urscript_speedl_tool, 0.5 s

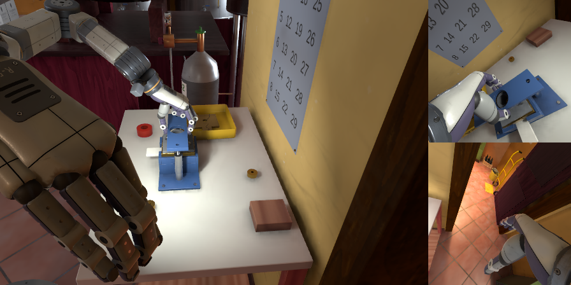R -101 200 178, 0 100 0, 92 0 -38, 96, tips 15 -12 123, 21 106 124, 4 106 125, -13 107 122, -28 104 102. L -96 469 759, 1 100 0, -99 1 -10, 51, tips 15 -14 125, 24 -80 125, 6 -80 125, -10 -42 56, -22 -42 51. Base. Camera 598, 2 56 83, 100 -3 0

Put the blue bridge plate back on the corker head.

speedl(in_tool([0.000, 0.000, 0.000, 0.00, 0.00, 0.00]), a=5) # right
rq_move(0) # right
set_thumb([0.000, 0.000, 0.000]) # right
set_index([0.000, 0.000, 0.000]) # right
set_middle([0.000, 0.000, 0.000]) # right
set_ring([0.000, 0.000, 0.000]) # right
set_little([0.000, 0.000, 0.000]) # right
speedl(in_tool([0.001, 0.000, 0.035, 0.00, 0.00, 0.00]), a=5) # left
rq_move(158) # left
set_thumb([0.000, 0.000, 0.000]) # left
set_index([0.000, 0.000, 0.000]) # left
set_middle([0.000, 0.000, 0.000]) # left
set_ring([0.000, 0.000, 0.000]) # left
set_little([0.000, 0.000, 0.000]) # left
set_base([0.000, 0.000, 0.000])
